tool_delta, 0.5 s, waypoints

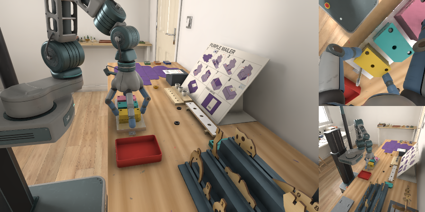R -101 331 591, 1 100 0, 97 -1 25, 76, tips 0 -44 156, 126 0 136, 0 52 158, -126 0 136. Base. Camera 1186, 2 46 89, 100 -5 0

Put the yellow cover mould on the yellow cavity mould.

R500500495501500500510t500492500i500500500m500506500r500500500 B500500500
